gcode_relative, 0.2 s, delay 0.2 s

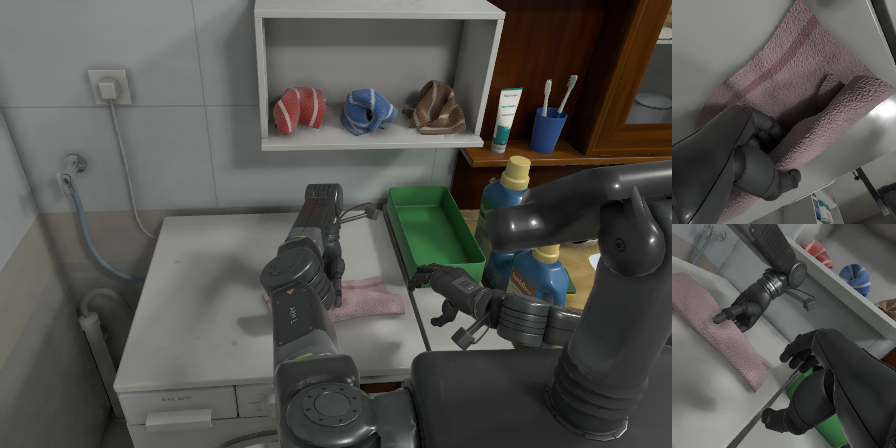R 451 11 97, 45 26 -86, 73 45 51, 62, tips 15 8 124, 21 85 125, 4 85 125, -13 86 121, -28 89 109. L 505 180 41, -91 -6 -42, -41 -3 91, 26, tips 16 -26 125, 21 -69 126, 4 -67 125, -12 -65 122, -28 -65 110. Base. Camera -252 249 786, 81 -7 -58, -6 -100 3

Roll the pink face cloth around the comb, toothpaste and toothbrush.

T1 G91 G1 X-0.3 Y21.0 Z-3.8 A1.4 B-3.0 C-3.7 S61.7
T2 G91 G1 X-0.2 Y0.3 Z0.0 A0.0 B0.0 C0.0 S22.4
T2 M100 (index) 0.0 -1.2 0.6
